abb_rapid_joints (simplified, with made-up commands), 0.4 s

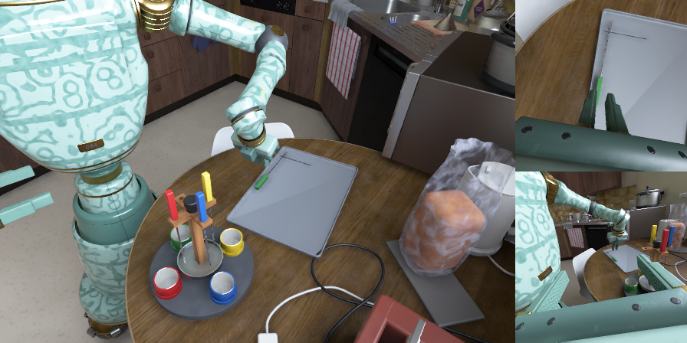R joints 30 48 -35 107 -68 79 -110, 376 -107 262, -22 97 -7, 97 22 11, 110. L joints 54 65 -71 115 109 -131 35, 344 389 99, -22 36 -91, 88 47 -3, 15. Torso joints 327. Base. Camera 938 8 648, -65 41 -64, 52 85 1
T_ROB_R: MoveAbsJ [30.1,47.6,-34.6,107.5,-68.1,79.3,-109.7], v10, fine, tool0;
T_ROB_R: g_MoveTo 110.0;
T_ROB_L: MoveAbsJ [53.9,64.6,-70.6,115.2,108.7,-130.5,34.8], v10, fine, tool0;
T_ROB_L: g_MoveTo 14.8;
Set_torso [326.7];
Set_base [0.0,0.0,0.0];

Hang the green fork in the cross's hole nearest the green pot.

T_ROB_R: MoveAbsJ [30.1,47.7,-34.5,107.6,-68.0,79.3,-109.7], v10, fine, tool0;
T_ROB_L: MoveAbsJ [52.6,59.6,-76.9,109.1,105.6,-135.7,42.0], v150, fine, tool0;
